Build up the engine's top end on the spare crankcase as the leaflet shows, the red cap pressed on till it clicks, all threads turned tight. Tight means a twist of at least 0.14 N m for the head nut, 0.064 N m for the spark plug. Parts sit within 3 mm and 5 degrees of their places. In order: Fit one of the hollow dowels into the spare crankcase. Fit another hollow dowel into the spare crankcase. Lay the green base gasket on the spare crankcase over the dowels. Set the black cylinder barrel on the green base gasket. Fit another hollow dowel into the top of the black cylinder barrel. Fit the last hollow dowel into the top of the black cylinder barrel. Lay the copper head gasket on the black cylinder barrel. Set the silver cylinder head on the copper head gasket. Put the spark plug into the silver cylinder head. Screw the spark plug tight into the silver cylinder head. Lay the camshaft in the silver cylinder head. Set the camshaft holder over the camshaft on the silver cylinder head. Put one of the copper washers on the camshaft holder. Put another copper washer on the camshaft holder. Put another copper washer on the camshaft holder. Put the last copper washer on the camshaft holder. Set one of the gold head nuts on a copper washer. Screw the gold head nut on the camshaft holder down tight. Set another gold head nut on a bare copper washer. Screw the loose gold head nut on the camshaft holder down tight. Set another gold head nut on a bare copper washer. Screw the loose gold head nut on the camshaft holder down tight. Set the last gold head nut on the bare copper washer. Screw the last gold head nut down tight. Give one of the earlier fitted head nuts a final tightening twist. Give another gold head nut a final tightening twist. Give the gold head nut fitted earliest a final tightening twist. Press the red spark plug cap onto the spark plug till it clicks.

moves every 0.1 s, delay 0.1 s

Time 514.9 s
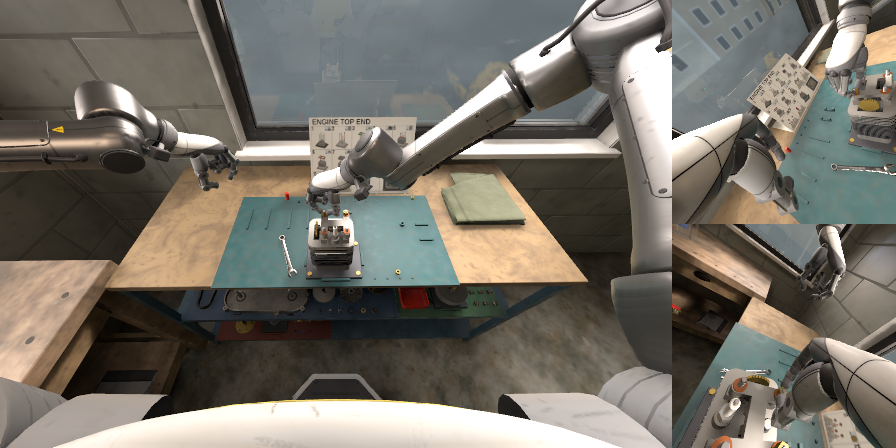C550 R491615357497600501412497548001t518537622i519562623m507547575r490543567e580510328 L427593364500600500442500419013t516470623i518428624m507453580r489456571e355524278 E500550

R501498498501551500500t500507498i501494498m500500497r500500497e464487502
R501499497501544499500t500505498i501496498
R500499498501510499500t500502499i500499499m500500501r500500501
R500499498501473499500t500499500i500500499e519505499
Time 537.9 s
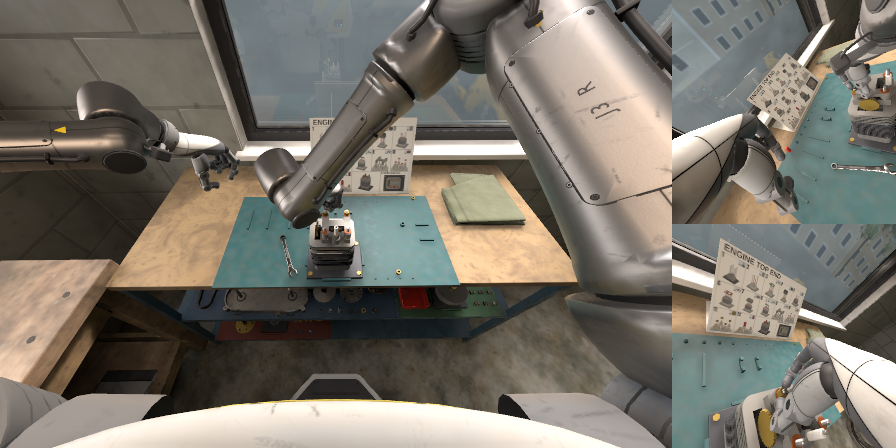C550 R491615357502600503569497572006t517533622i519564620m507547580r489543572e538506328 L428594364500600500442500419013t516470623i518428624m507453580r489456571e356524279 E500550

Ri497512506
Ri497513507
Ri497514508
Ri496516508
R504503500i496517508
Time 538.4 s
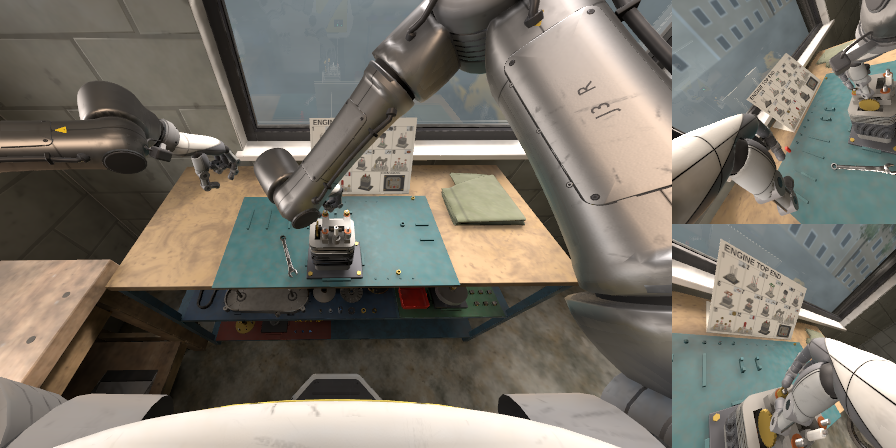C550 R491614357502600503569496572007t517533622i519564621m507547580r489543572e538506328 L428594364500600500442500419013t516470623i518428624m507453580r489456571e356524279 E500550

R505498500i496518508
R503491500i498507502e500494497
R501482499i501492497e500487494
R500481497i502489496
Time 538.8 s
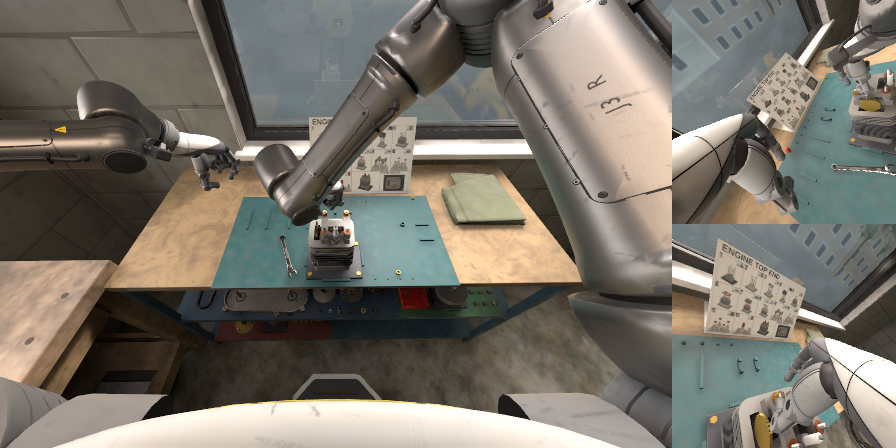C550 R491611357502600502570497572014t517533622i516578627m507547581r489543572e539503325 L428594364500600500442500419013t516470623i518428624m507453580r489456571e355524278 E500550

R500487497
Ri501496498
hold
hold
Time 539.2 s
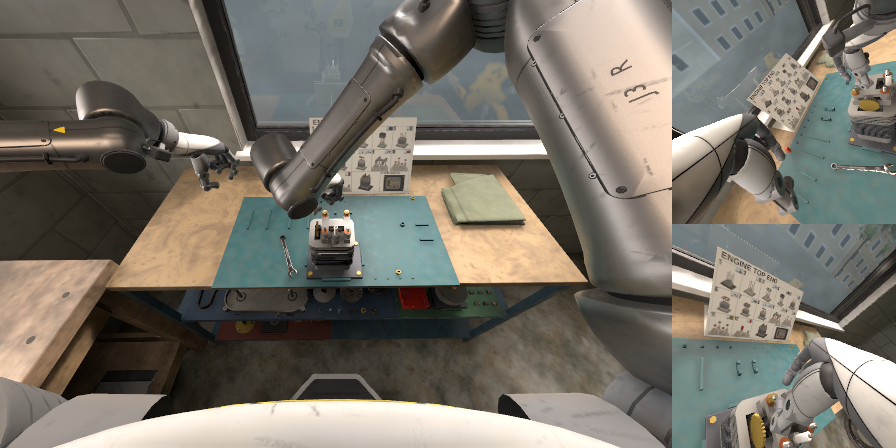C550 R491608357502600502570497572010t517532622i518570624m507547581r489543572e539501325 L428594364500600500442500419013t516470623i518428624m507453580r489456571e356524279 E500550

hold
hold
hold
R502499498
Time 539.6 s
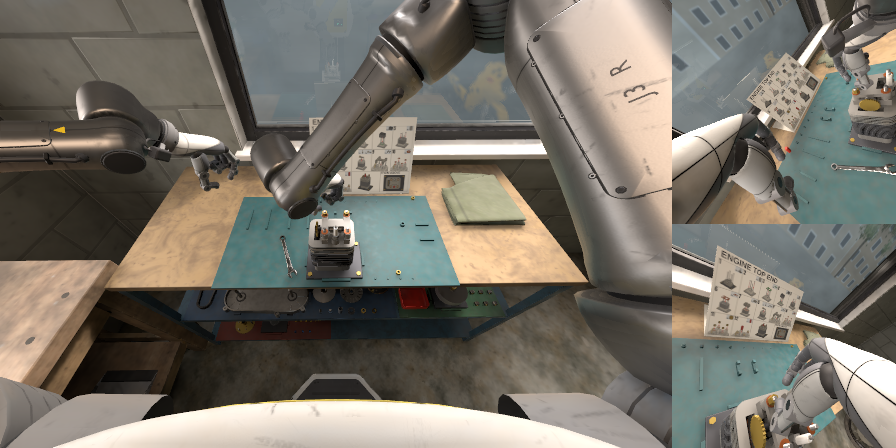C550 R491608357502600502570497572010t517532622i518570624m507547581r489543572e539501325 L428594364500600500442500419013t516470623i518428624m507453580r489456571e356524278 E500550

hold
hold
hold
R507498497501494500500t500498500i500501500
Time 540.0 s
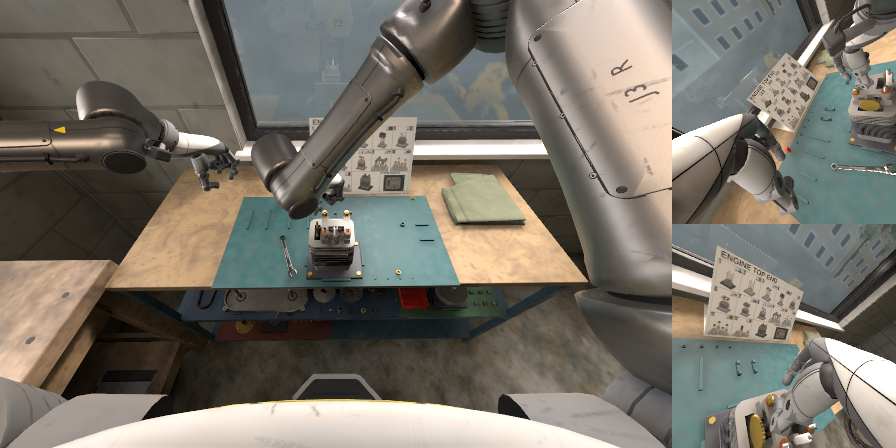C550 R492608357502600502570497572010t517532622i518570624m507547581r489543572e540501325 L428594364500600500442500419013t516470623i518428624m507453580r489456571e356524278 E500550

R515497495501487500500
R526496492500476501500
R535497490500468501500
R539499488500461501500
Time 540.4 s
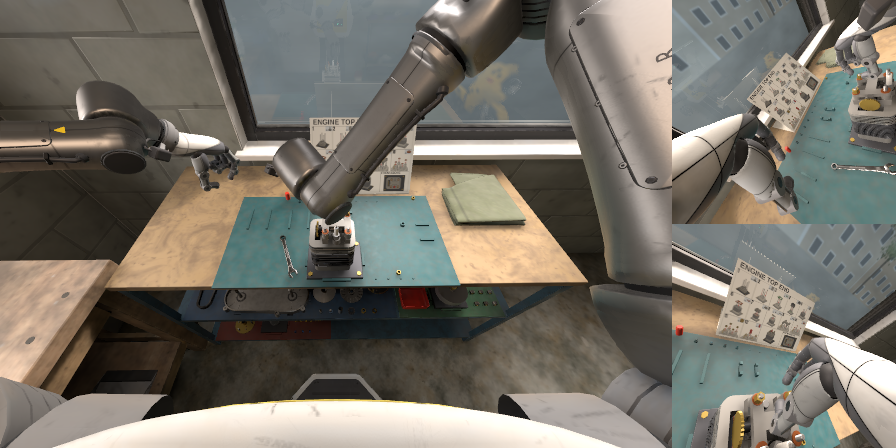C550 R501607355501600504543496590012t516531622i518571624m507547581r489543572e555497325 L428594364500600500442500419013t516470623i518428624m507453580r489456571e356524279 E500550

R540503487500458501500e590518500
R538507487499457502500e595527494
R537512489499457502500e590527484
R534516490500457502500e580527478
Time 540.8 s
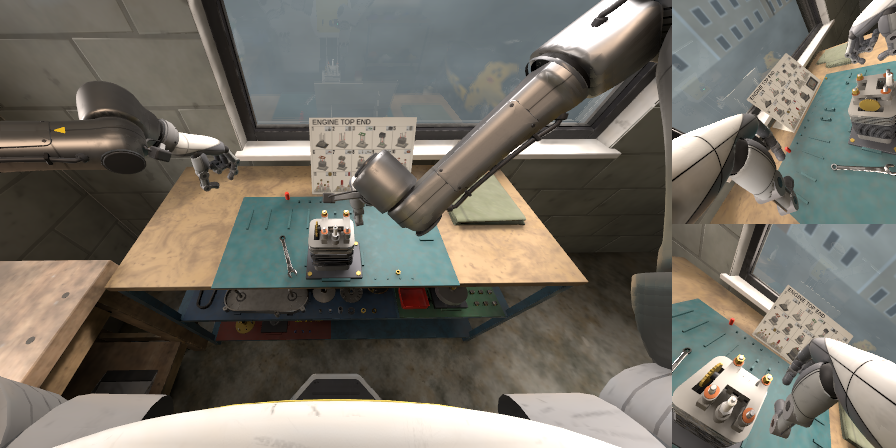C550 R516610350498600503482497598012t516531622i518571624m507547581r489543572e591505321 L427594364500600500442500419013t516470623i518428624m507453580r489456571e355524278 E500550

R532521490500457502500e570528475
R530525491499457502500
R528530492499457501500
R526534493499457501500
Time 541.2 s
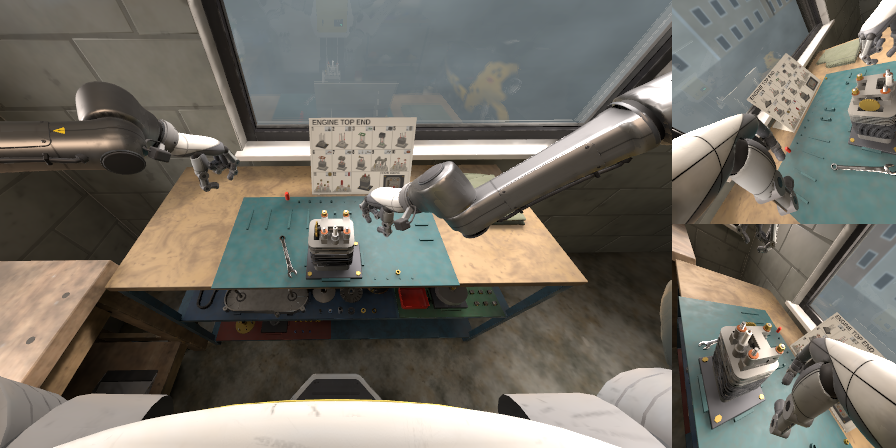C550 R527620346496600501428497569012t516531622i518571624m507547581r489543572e615516312 L427594364500600500442500419013t516470623i518428624m507453580r489456571e355524279 E500550

R525537494498456501500
R524539495498457501500
R523539494498457501500e503540508
R522539494498457501500
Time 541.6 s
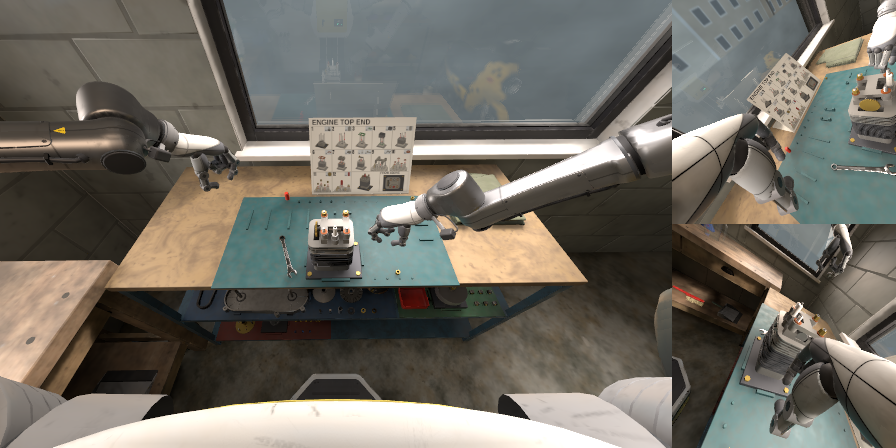C550 R537636343496600497401497512012t516531622i518571624m507547581r489543572e621530312 L427594364500600500442500419013t516470623i518428624m507453580r489456571e355524278 E500550

R522538494498457500500
R520536495499459500500
R518533495499463500500
R513525496499472499500
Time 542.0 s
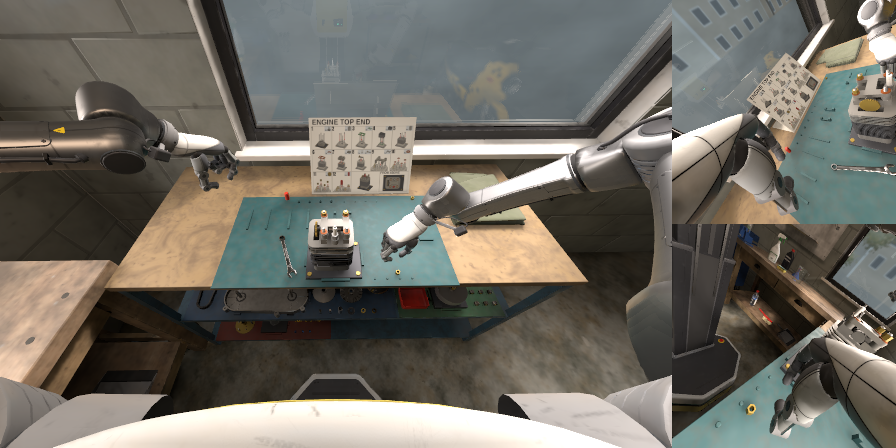C550 R546652341498600494411496455012t516531622i518571624m507547581r489543572e615543318 L427594364500600500442500419013t516470623i518428624m507453580r489456571e355524278 E500550

R509516497499481499500
R504507499499491499500
R501502499500497499500
hold
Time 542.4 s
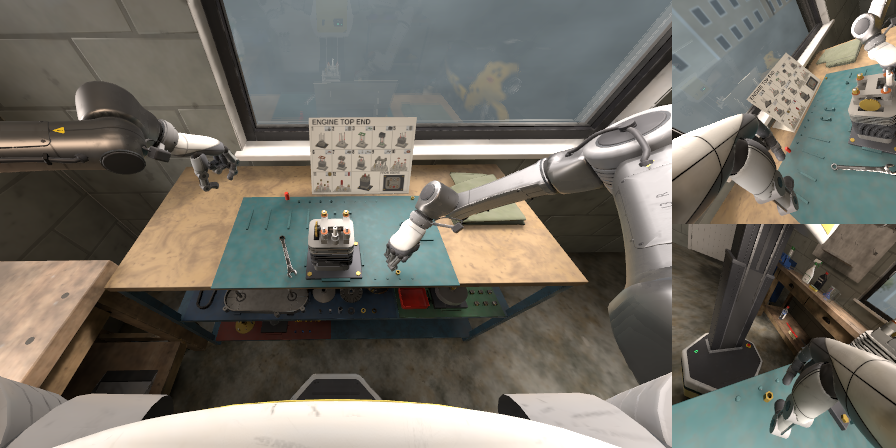C550 R548656340500600493420496440012t516531622i518571624m507547581r489543572e611547321 L427594364500600500442500419013t516470623i518428624m507453580r489456571e355524278 E500550

hold
hold
R501500500
R500500500
R500500500
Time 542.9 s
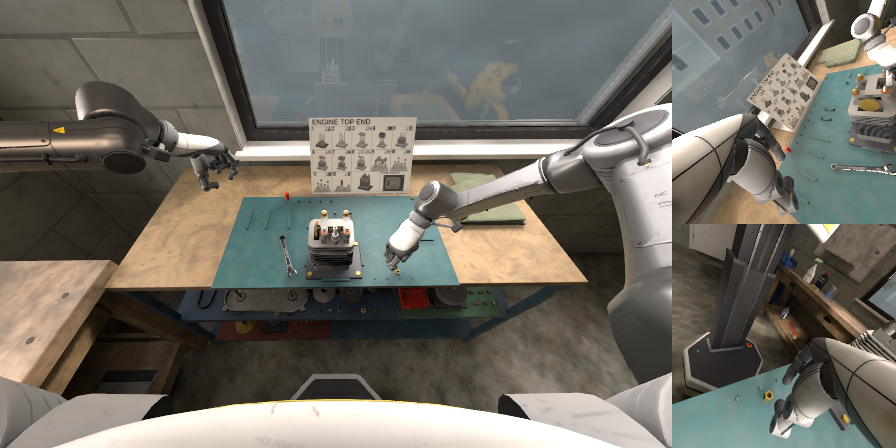C550 R549656340501600493420496440012t516531622i518571624m507547581r489543572e611547322 L427594364500600500442500419013t516470623i518428624m507453580r489456571e355524278 E500550

hold
hold
hold
R500499499e494497504 Le501501503
Re488492507
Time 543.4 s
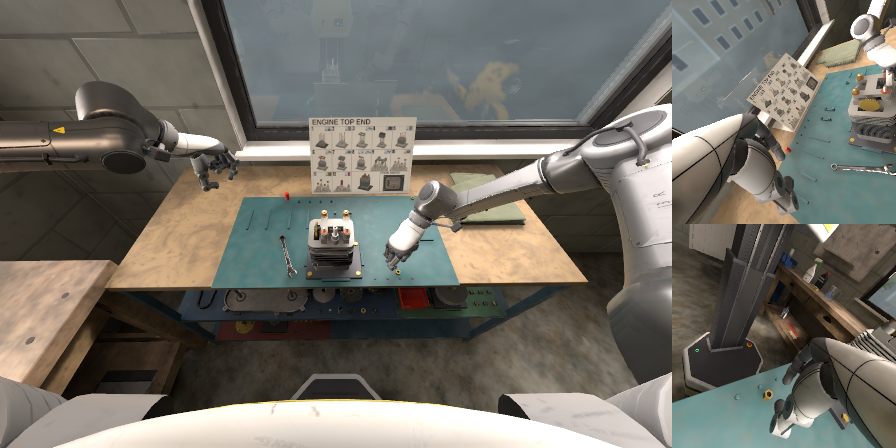C550 R548657341500600493420496440012t516531622i518571624m507547581r489543572e610546322 L427594364500600500442500419013t516470623i518428624m507453580r489456571e355524278 E500550

Re484486509
Re482487510
Re487490507
hold
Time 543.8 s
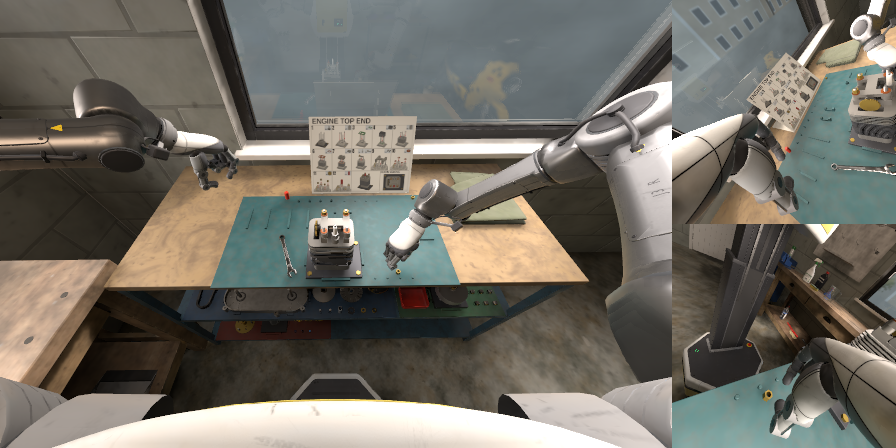C550 R548656341500600493420496440012t516531622i518571624m507547581r489543572e604540325 L427593364500600500442500419013t516470623i518428624m507453580r489456571e355524278 E500550

hold
hold
R502504497
R502509495500499500500e503511499
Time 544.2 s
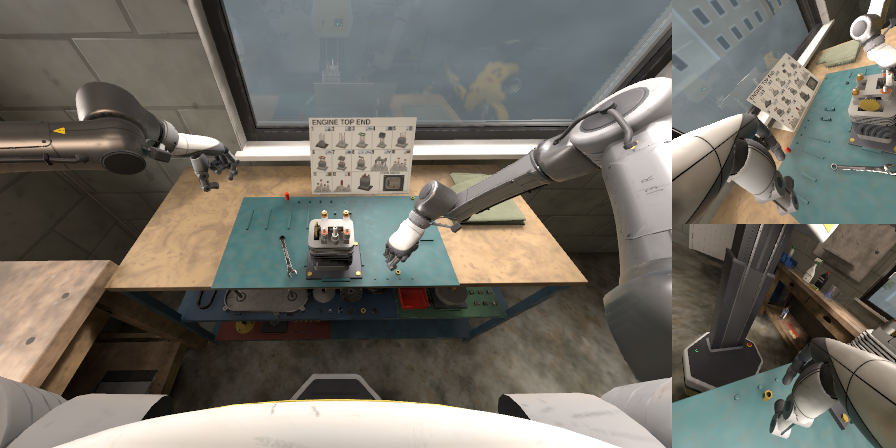C550 R548657341500600493420496440012t516531622i518571624m507547581r489543572e604541325 L427594364500600500442500419013t516470623i518428624m507453580r489456571e355524278 E500550

R503514493e506518498
R503517493500499500500e507522498
R503516494e504522499
R502513496e503518498
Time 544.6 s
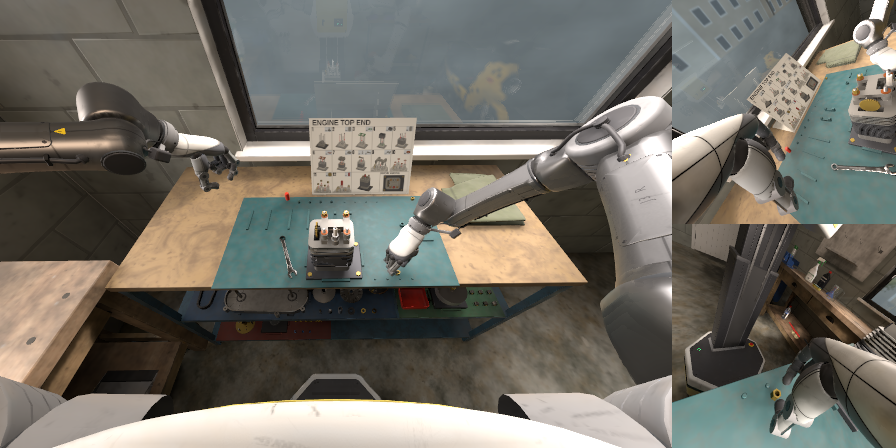C550 R549663338501600493421496439012t516531622i518571624m507547581r489543572e607548324 L427594364500600500442500419013t516470623i518428624m507453580r489456571e355524278 E500550

R500505499e501509499
Re499503500
hold
hold
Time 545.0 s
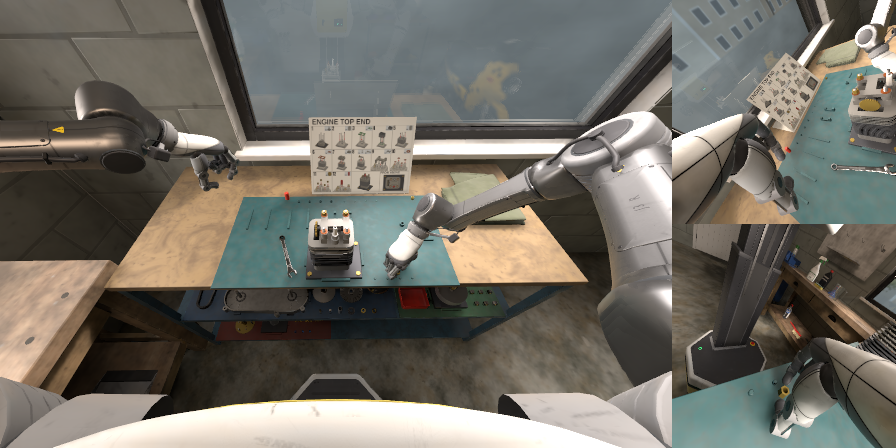C550 R549665338501600493421496439012t516531622i519571624m507547581r489543572e607550324 L427593364500600500442500419014t516470623i518428624m507453580r489456571e355524278 E500550

hold
Rt501504500i500496500
Rt501505500i500495500
Rt501505500i500495500
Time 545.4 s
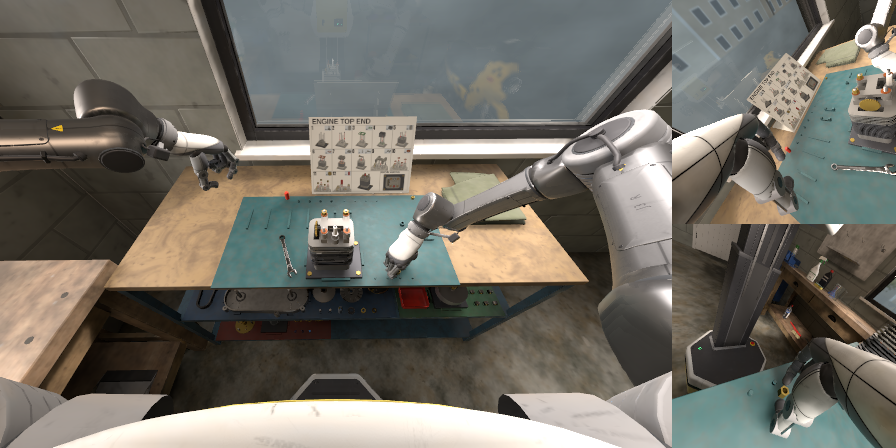C550 R549665338501600493421496439008t517533622i518568624m507547581r489543572e607550324 L427593364500600500442500419013t516470623i518428624m507453580r489456571e355524278 E500550

Rt501505500i501495500
Rt501505500i501495500
Rt501505500i501495500
Rt500501499i500499499
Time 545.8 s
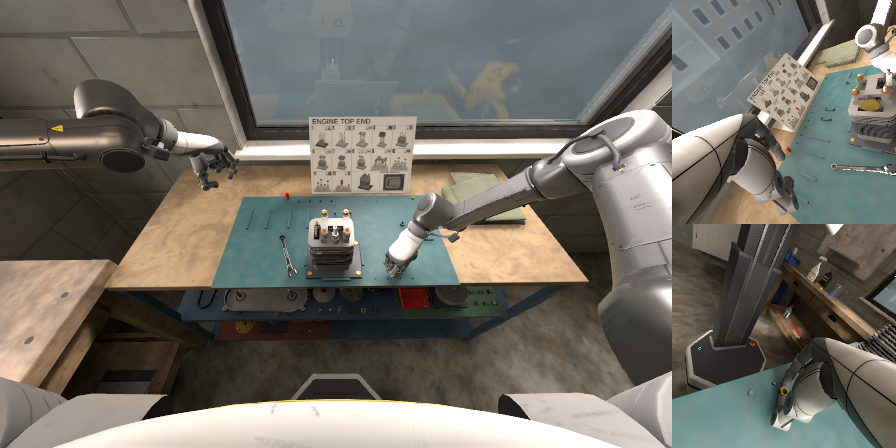C550 R549665338501600493421496439002t517537623i520565625m507547581r489543572e607549324 L427593364500600500442500419014t516470623i518428624m507453580r489456571e355524278 E500550

Rt501506498i500494497m500500498r500500499
Rt501510496i501490495m500500496r500500497
Rt501511496i501489495
Rt501510497m500500497r500500497
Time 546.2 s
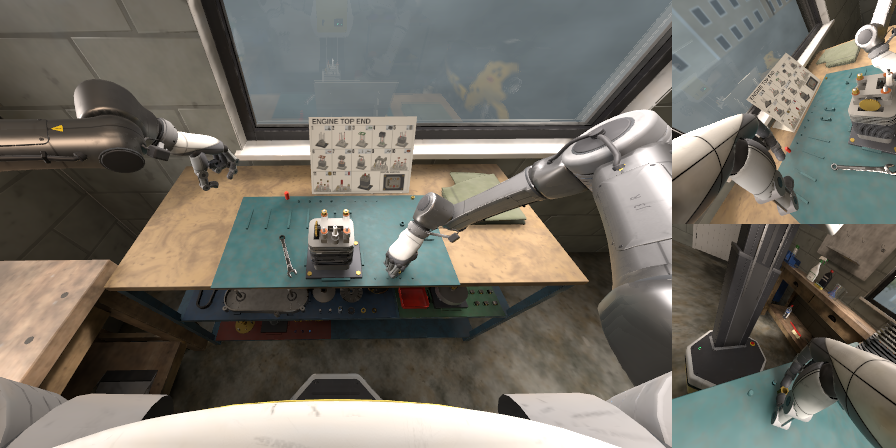C550 R549665338501600493421496439000t518539622i519563623m507547577r489543569e607550324 L427593364500600500442500419013t516470623i518428624m507453580r489456571e355524278 E500550

Rt501510497m500500497r500500497
Rt501510497i502490496m500500497r500500497
Rt501510497m500500497r500500497
Rt501510497m500500497r500501497
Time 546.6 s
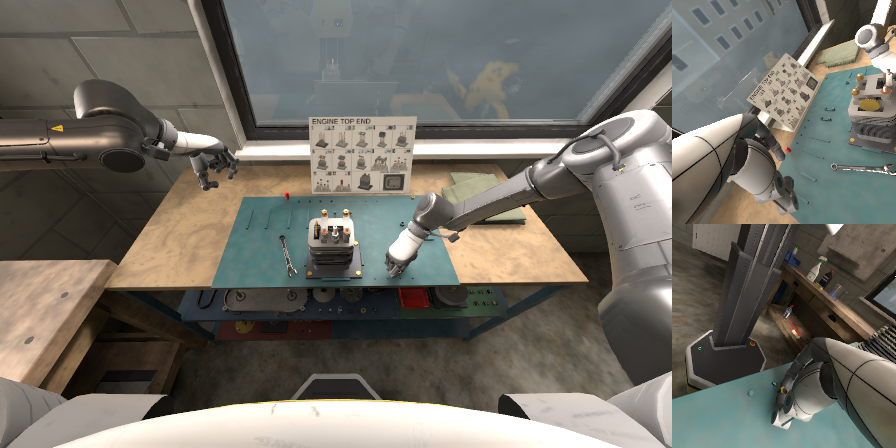C550 R549665338501600493421496439000t518539622i519563624m507547574r489543566e607550324 L427593364500600500442500419013t516470623i518428624m507453580r489456571e355524278 E500550

R501495499t501510496m500500497r500501497
R501488499t500510496m500500497r500501497e504496497
R498478498501502500500t500510496m500500497r500501497
R493468496500507500500t500510496m500501497
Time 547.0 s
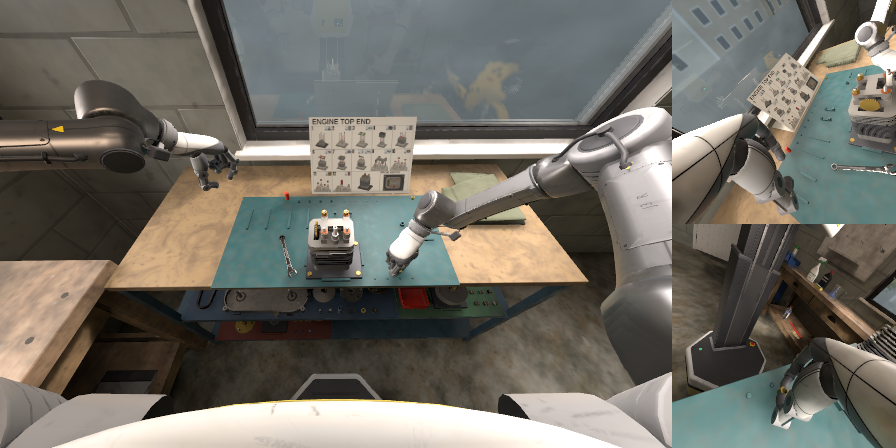C550 R549661338501600494420497440000t518539622i519563624m507548570r489545562e609547322 L427594364500600500442500419013t516470623i518428624m507453580r489456571e355524278 E500550

R486459492500514500500t500510496r500501498
R479453490500520500500t500510496r500502499
R475451488500524501500t500510496
R474450487500525501500t500510496
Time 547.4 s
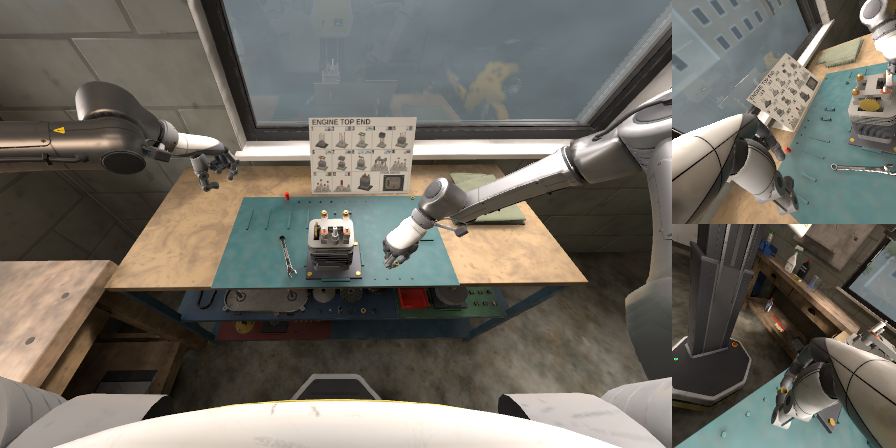C550 R541642334500600494407497463000t518539622i519563624m507548568r489547560e615533317 L427594364500600500442500419013t516470623i518428624m507453580r489456571e355524278 E500550

R473449487500526501500t500510496
R473450487500526501500t500510497
R471451488500526501500t500510497
R468453491500527501500t500510497
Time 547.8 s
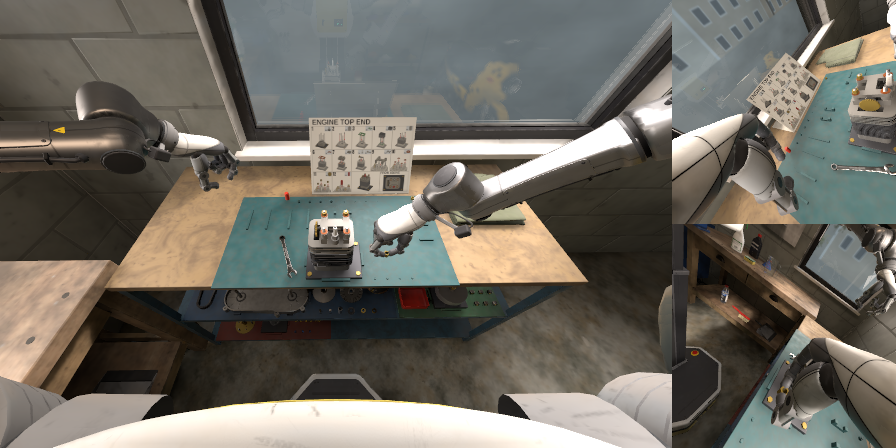C550 R529621330497600495400497501000t518539622i519563624m507548568r489547560e616516311 L427594364500600500442500419013t516470623i518428624m507453580r489456571e355524278 E500550

R463458497500529501500t500510496
R457466505500531500500t500510496
R452478513500530500500t500510496
R450491521501528500500t500510496
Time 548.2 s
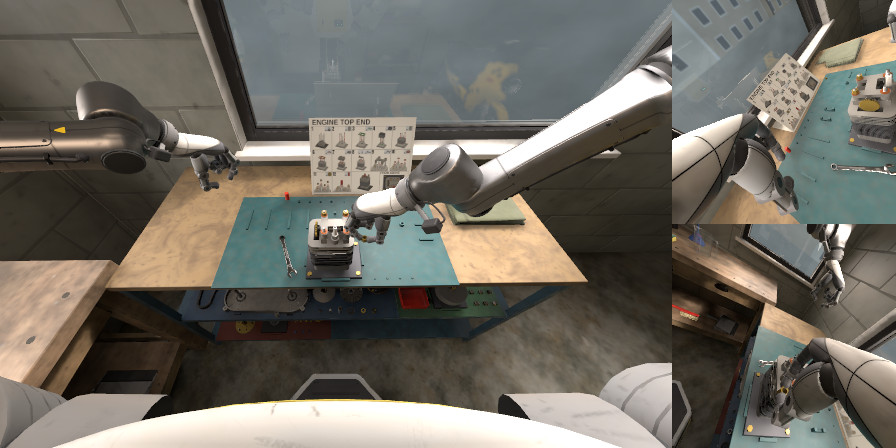C550 R511607332495600496410498543000t518539622i519563624m507548568r489547560e602501314 L427594364500600500442500419013t516470623i518428624m507453580r489456571e355524279 E500550

R453500525501525500500t500510496
R457503524501522501500t500510496
R468506517501517501500t500510496
R482511509502510501500t500510497
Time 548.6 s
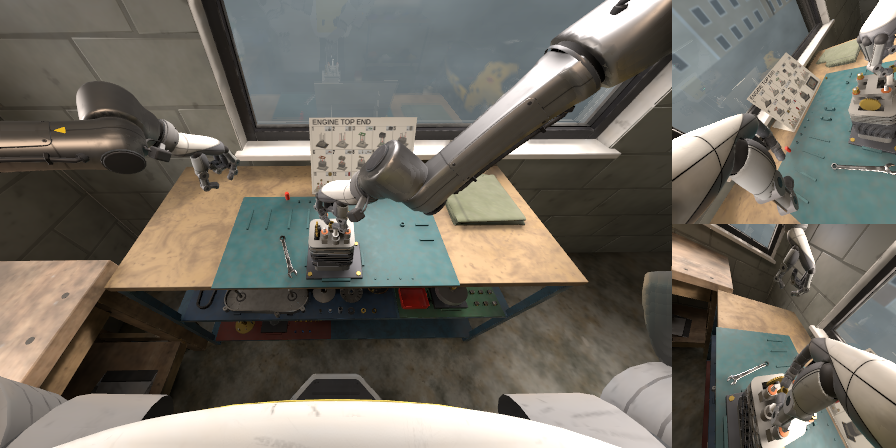C550 R494608341495600497429498570000t518539622i519563624m507548568r489547560e582500322 L428594364500600500442500419013t516470623i518428624m507453580r489456571e356524278 E500550

R493511503t500510497
R499506500t500510497
Rt500510496
Rt500510496
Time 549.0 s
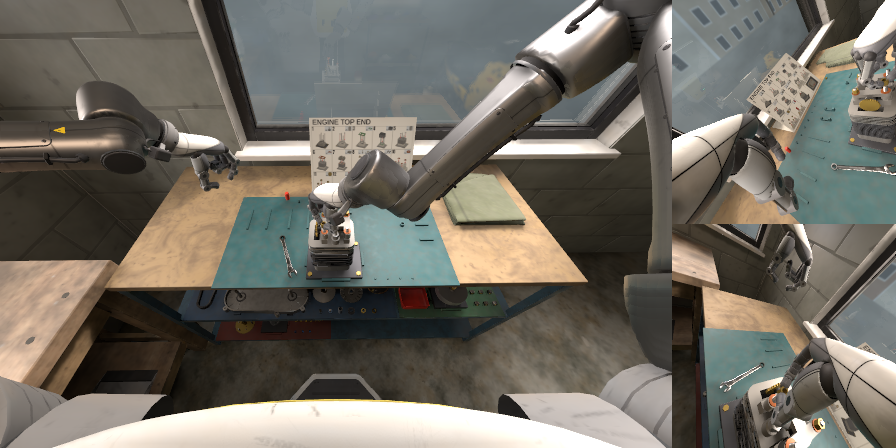C550 R491611342494600499431497572000t518539622i519563624m507548568r489547560e579503325 L428594364500600500442500419013t516470623i518428624m507453580r489456571e355524278 E500550

Rt500510496
R500500499t500510496
R501502498t500510496
Rt500510496
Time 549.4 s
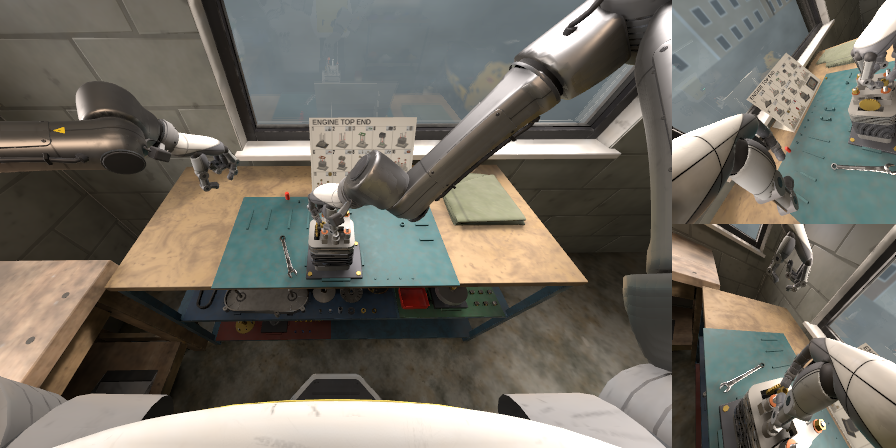C550 R491611342494600499431497572000t518539622i519563624m507548568r489547560e579504325 L427594364500600500442500419013t516470623i518428624m507453580r489456571e355524278 E500550

R502501498t500510496
Rt500510497
Rt500510497
Rt499510496
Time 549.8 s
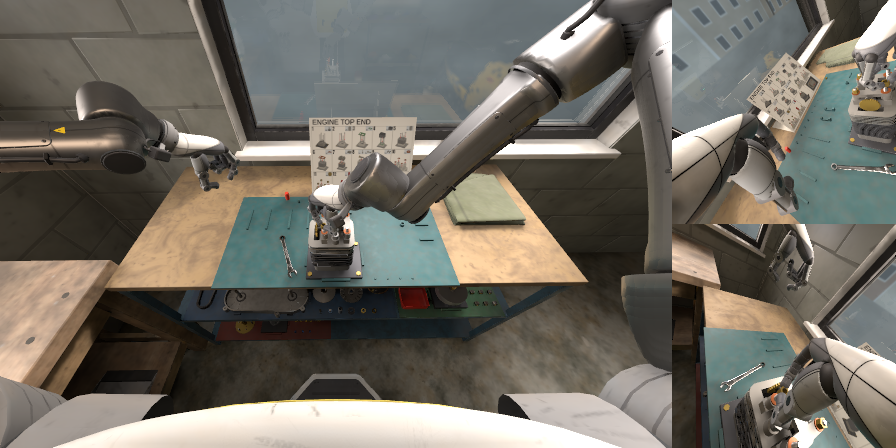C550 R491612342494600499431497572000t518539622i519563624m507548568r489547560e579504325 L427594364500600500442500419013t516470623i518428624m507453580r489456571e355524278 E500550

Rt499510496
Rt499510496
R502499498t499510496
Rt499510496
Rt499510496
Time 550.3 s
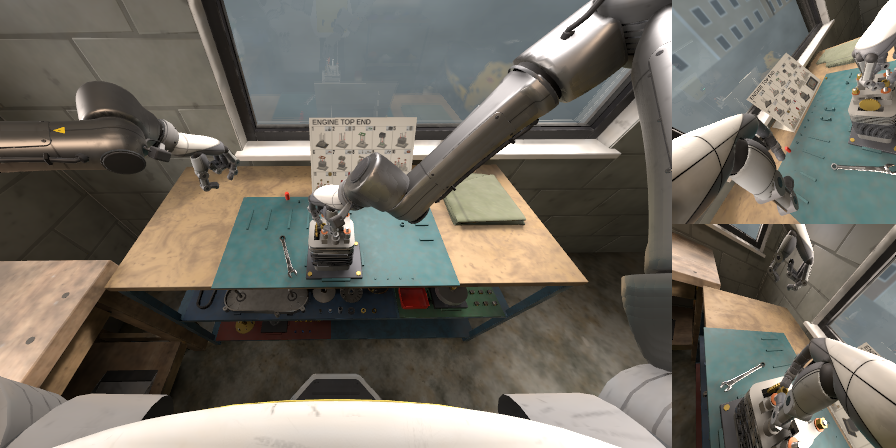C550 R492612342494600499431497572000t518539622i519563624m507548568r489547560e580504325 L427594364500600500442500419013t516470623i518428624m507453580r489456571e355524278 E500550

R501499499t499510496
Rt499510496
Rt499510497
R501499499501500500500t499510497
R501500500t499510496
R501500499501500500500t499510496
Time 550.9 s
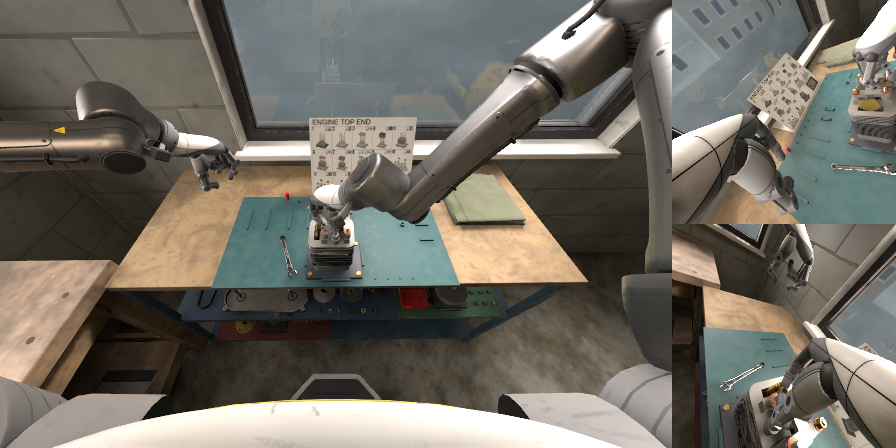C550 R492612342494600500431496572000t518539622i519563624m507548568r489547560e579505326 L427594364500600500442500419013t516470623i518428624m507453580r489456571e355524278 E500550

Rt499510496
R501499499t499510496
Rt499510496
Rt499510496
R501500499501500499500t499510496
R501501499t499510496
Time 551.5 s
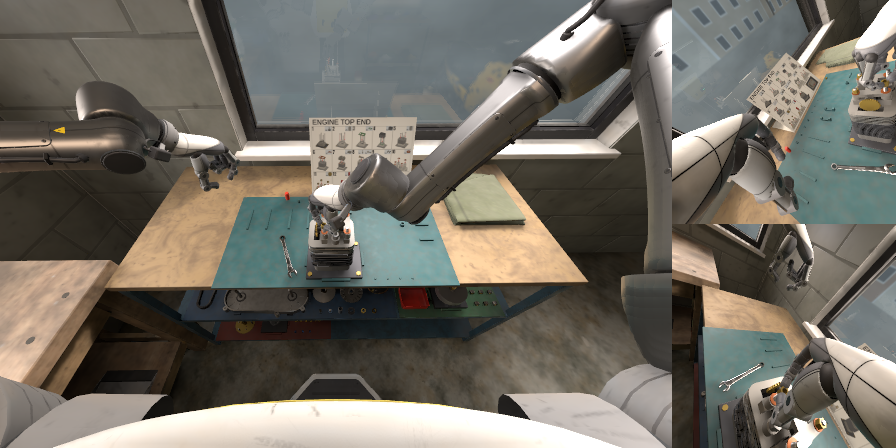C550 R492612342494600500431496572000t518539622i519563624m507548568r489547560e579505326 L427594364500600500442500419013t516470623i518428624m507453580r489456571e355524278 E500550

R501503499t499510496
R502504499t499510497e496502502
R502504499t498509497e496503502
R501505499t501509497e498505503
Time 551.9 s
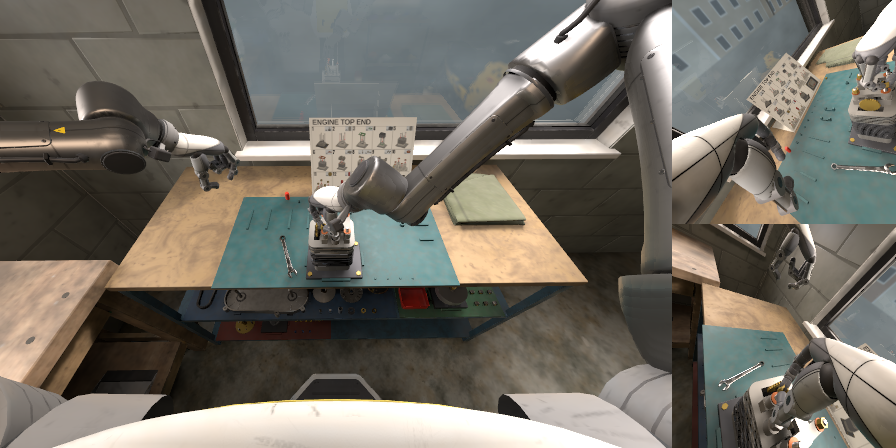C550 R492614343495600501431496572000t518541621i520560623m507549568r489547560e578505326 L427594364500600500442500419013t516470623i518428624m507453580r489456571e355524278 E500550

R501504499t501509497i501492496e499507503
R501504499t501511497e500507503
Rt501511497
Rt501510497
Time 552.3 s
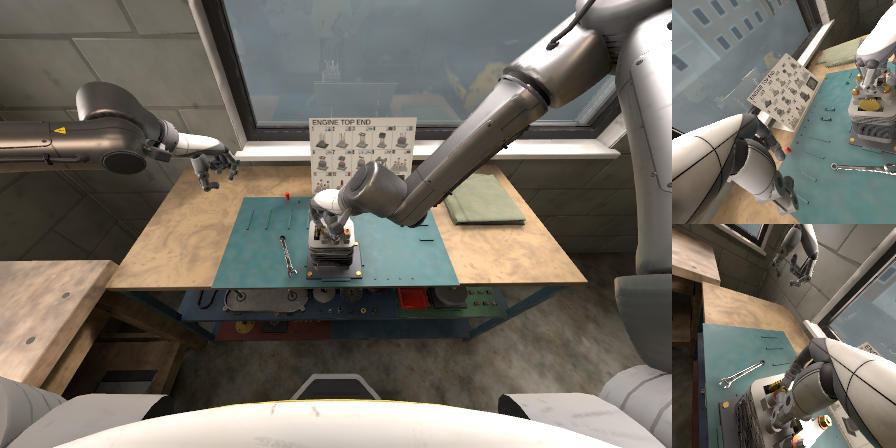C550 R492616343495600501431496572000t518541621i519561623m507549568r489547560e578507327 L427594364500600500442500419013t516470623i518428624m507453580r489456571e355524279 E500550

Rt500501500i500499500m499498512r500496511
Rt500504499i500496499m499498510r500497509
R502499499500503500500t500508497i501492497m500499504r500499504
R501501499500516499500t501509497i501492497m500500497r500500497
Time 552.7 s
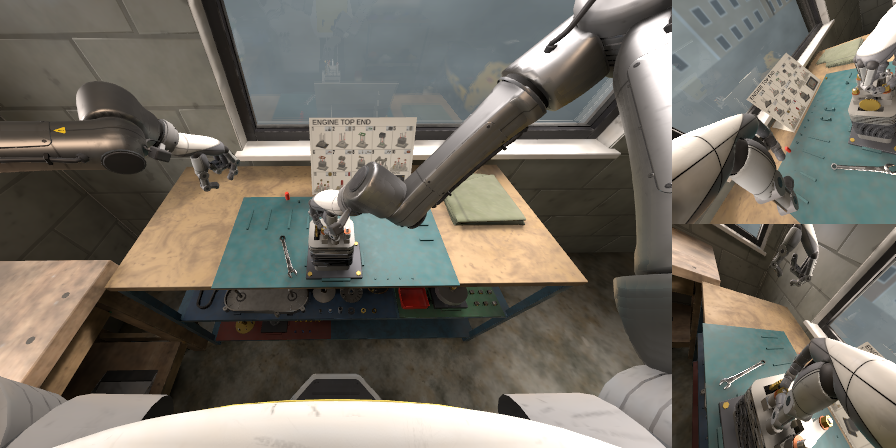C550 R492615343495600501431496572000t518538622i519561623m507547578r489544569e578507327 L427594364500600500442500419013t516470623i518428624m507453580r489456571e355524279 E500550

R501502498500529499500t501509497r500500497
R502502498500536500500t501509498m500500497r500501497e461496503
R502502498500538500500t501509498m500500497r500501497e464503505
R501502498500539499500t501509497m500500497e467510507
